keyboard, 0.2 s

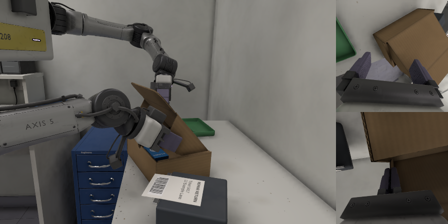R 16 192 480, 77 52 37, -42 -3 91, 3. L -13 168 735, -1 79 -61, -2 -61 -79, 94. Base. Camera 1084, 1 24 97, 100 -3 0

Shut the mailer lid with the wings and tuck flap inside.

L> d43 s33 k1 e2
